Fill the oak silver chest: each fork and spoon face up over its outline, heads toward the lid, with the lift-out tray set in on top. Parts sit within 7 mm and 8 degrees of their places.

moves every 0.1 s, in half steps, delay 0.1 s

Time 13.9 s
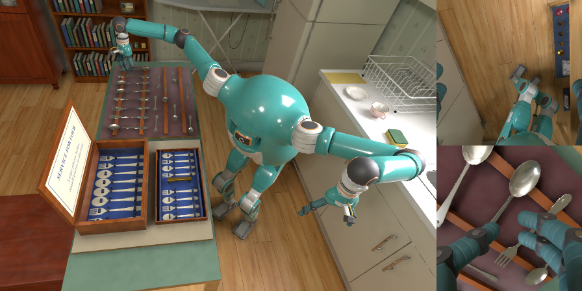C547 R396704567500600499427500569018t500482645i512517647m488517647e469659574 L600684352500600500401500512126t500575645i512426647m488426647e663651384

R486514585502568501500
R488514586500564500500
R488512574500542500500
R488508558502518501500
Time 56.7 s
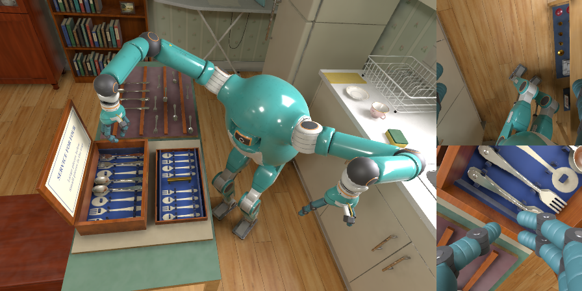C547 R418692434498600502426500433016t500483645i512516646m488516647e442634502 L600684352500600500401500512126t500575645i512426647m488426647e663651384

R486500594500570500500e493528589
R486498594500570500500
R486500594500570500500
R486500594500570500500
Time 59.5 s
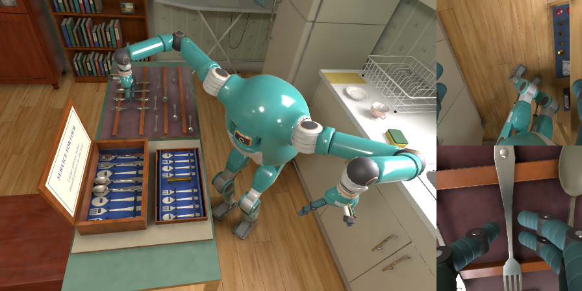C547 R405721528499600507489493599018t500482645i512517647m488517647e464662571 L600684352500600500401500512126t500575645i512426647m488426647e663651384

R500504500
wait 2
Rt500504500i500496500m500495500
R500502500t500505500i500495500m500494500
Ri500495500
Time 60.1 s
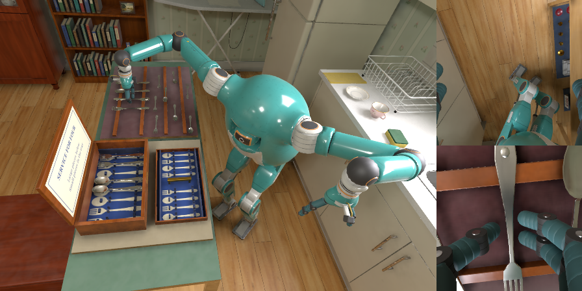C547 R405723528499600507489493599017t500483645i512516647m488516647e464661571 L600684352500600500401500512126t500575645i512426647m488426647e663651384

Rt500505500i500495500m500494499
Rt500505500i500495500m500494499
Rt500505500i500495500m500494500
Rt500501500i500495500m500499500
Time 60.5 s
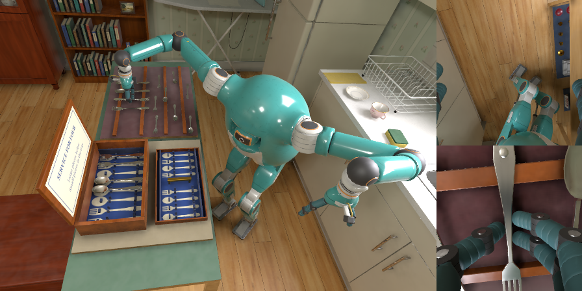C547 R405723528499600507489493599006t500487646i512510647m488510647e464661571 L600684352500600500401500512126t500575645i512426647m488426647e663651384

Rt500506497i500496498m500496498
Rt500512494i500492496m500492496
Rt500518491i500489494m500488494
Rt500516492
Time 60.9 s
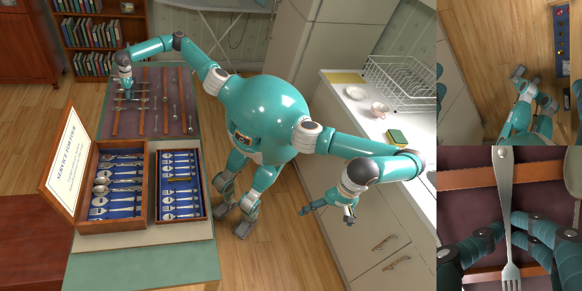C547 R405723528499600507489493599003t500488645i512509647m488508647e464661571 L600684352500600500401500512126t500575645i512426647m488426647e663651384

Ri500489495
R500498500
R500482500m500488495e498504499
R501462498500498500500e498504499
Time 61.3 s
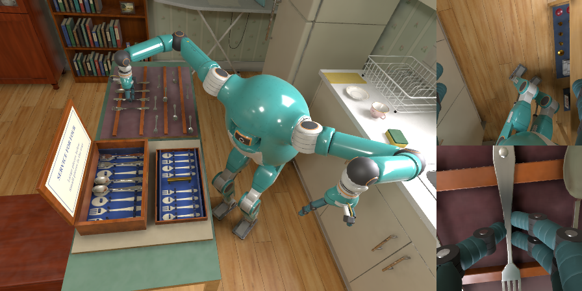C547 R405723528499600507489493599002t500489645i512508646m488508646e464661571 L600684352500600500401500512126t500575645i512426647m488426647e663651384

R501434491500492500500e495500497
R503412479503486499500e483490485
R506416455504474500500e473484475
R512436433506460501500e467484469
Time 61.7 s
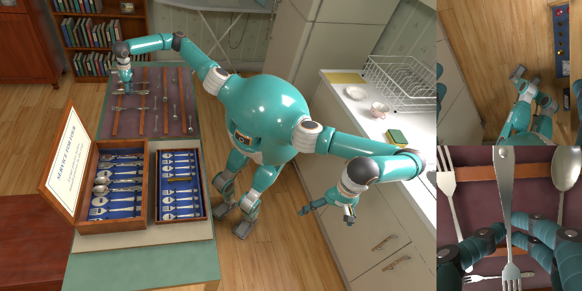C547 R405709526499600507483493598002t500489645i512508646m488508646e463661570 L600684352500600500401500512126t500575645i512426647m488426647e663651384

R515458413506448501500e461482460
R517482401506440501500
R518496396505438503500
R519498395504438505500
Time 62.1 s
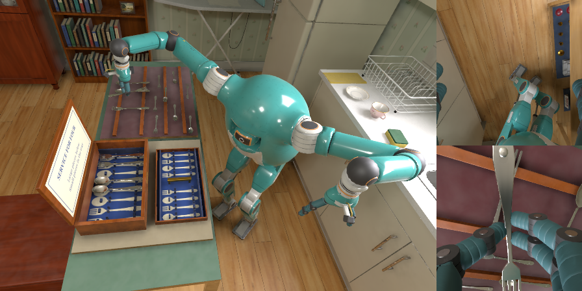C547 R408699508494599511449488585002t500489645i512508646m488508646e455657561 L600684352500600500401500512126t500575645i512426647m488426647e663652384

R519500395504438505500
R519500397504440505500
R519500397503440507500
R518500396502438508500
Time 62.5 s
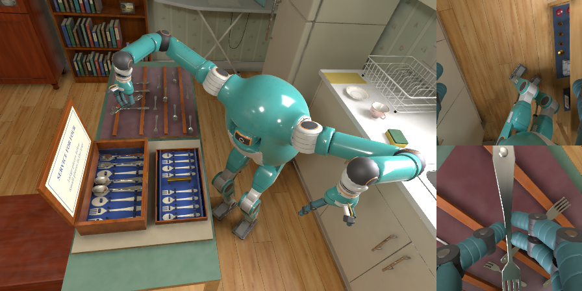C547 R412699485485598510416482552002t500489645i512508646m488508646e446652549 L600684352500600500401500512126t500575645i512426647m488426647e663651384

R518500396500438507500
R518498399500438507500e480478437
R517498398500438507500
R517498398499440506500
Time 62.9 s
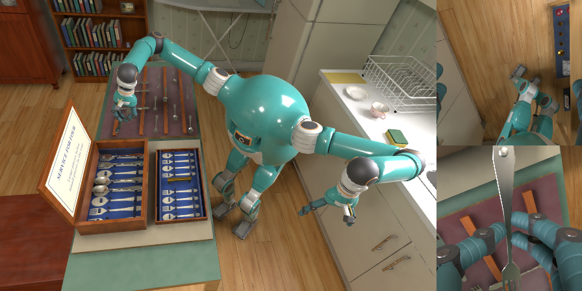C547 R416699462477597503403477507002t500489645i512508646m488508646e441648534 L600684352500600500401500512126t500575645i512426647m488426647e663651384

R517500398497440505500
R517500398496438507500
R518500399496438507500
R518498399496438507500
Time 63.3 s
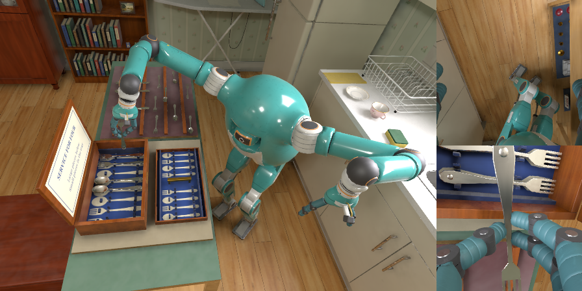C547 R419699439474596490411472463002t500489645i512508646m488508646e437645520 L600684352500600500401500512126t500575645i512426647m488426647e663651384

R517498398494438506500e497496438
R515500397492438505500e499498439
R515500397492438505500e499506439
R515500397492438505500e500514434
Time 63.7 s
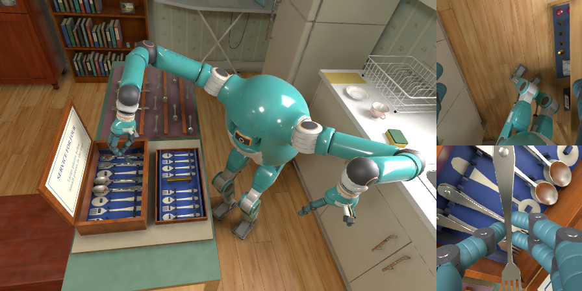C547 R423699416478594475439467428002t500489645i512508646m488508646e436645505 L600684352500600500401500512126t500575645i512426647m488426647e663652384

R515502397491438504500e502520431
R515504397491438504500e506520427
R515506397492440502500
R515504397492444502500
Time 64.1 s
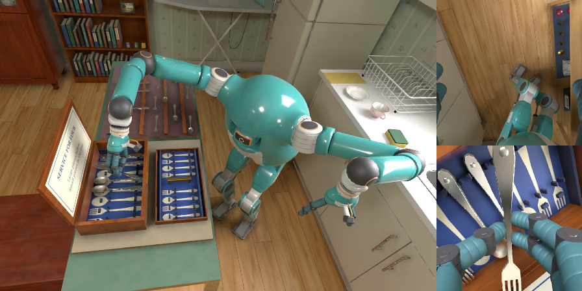C547 R427699392491592462479461410002t500489645i512508646m488508646e437649489 L600684352500600500401500512126t500575645i512426647m488426647e663651384

R515508397493454500500
R514508399495466501500
R511508416496482502500
R508506440497494501500
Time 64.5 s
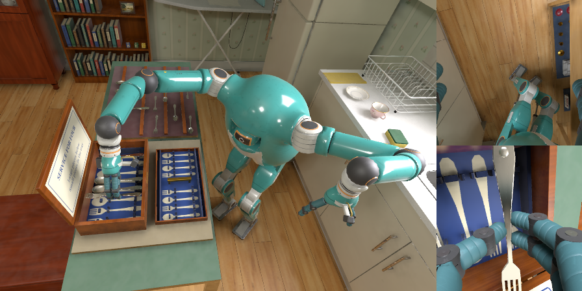C547 R430701372504591458508458410002t500489645i512508646m488508646e444656467 L600684352500600500401500512126t500575645i512426647m488426647e663651384

R502502469
Rt500515494i500488495m500487494
hold
hold
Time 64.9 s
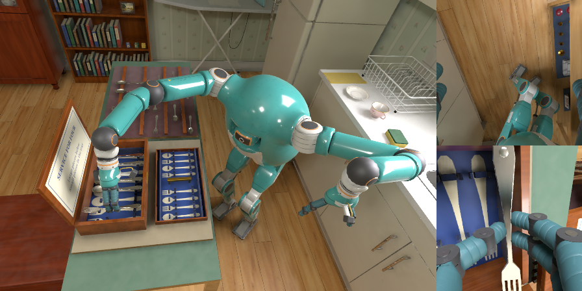C547 R432702361506590457514457411002t500489645i512508646m488508646e449658458 L600684352500600500401500512126t500575645i512426647m488426647e663651384

R493518500499500502500
R486536501
R490552501501502503500e493518500
R498556499e493518503
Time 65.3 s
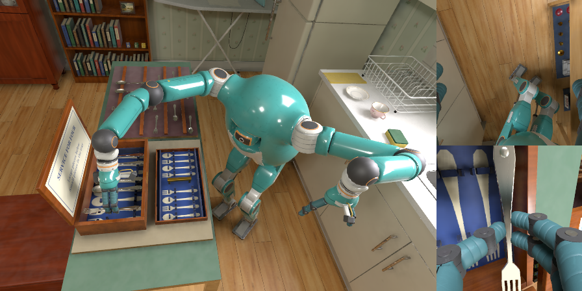C547 R431705361506590457514456411002t500489646i512509646m488508646e449660458 L600684352500600500401500512126t500575645i512426647m488426647e663651384

R500554500e493522503
R499544502
R500532500
R500520500
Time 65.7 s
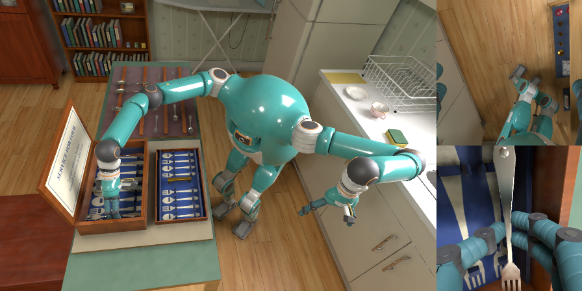C547 R430717361504590457514457411002t500489646i512509646m488508646e447665459 L600684352500600500401500512126t500575645i512426647m488426647e663651384

hold
R500502500
hold
hold
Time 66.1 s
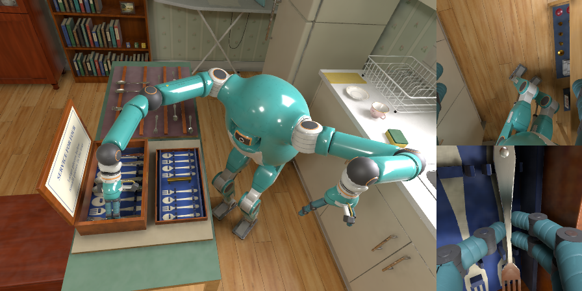C547 R430720361504590457514457411002t500489646i512509646m488508646e447666459 L600684352500600500401500512126t500575645i512426647m488426647e663651384

Rt500511495i500491496m500490496
Rt500504499i500497499m500497499
Rt500499500i500501500m500501500
Rt500498500i500502500m500502500
Rt500497500i500503500m500502500
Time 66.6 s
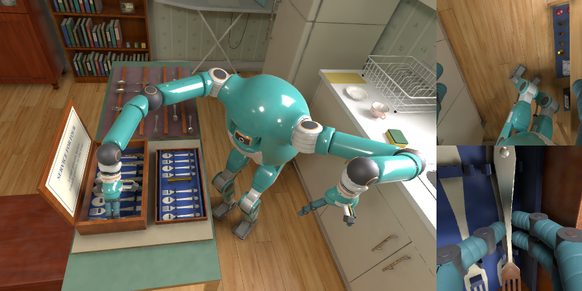C547 R430720361504590457514457411004t500489646i512510647m488509647e447666459 L600684352500600500401500512126t500575645i512426647m488426647e663651384

Ri500502500
Rt500498500i500502500m500501499
Rt500498500i500502500
Rt500498500
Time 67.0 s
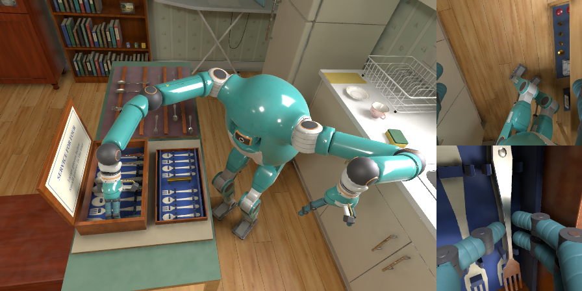C547 R430720361504590457514457411007t500487645i512511646m488511647e447666459 L600684352500600500401500512126t500575645i512426647m488426647e663651384

R499500502t500498500i500503500
R501496503t500497501
R500478504
R500456504t500500501i500500501m500501500
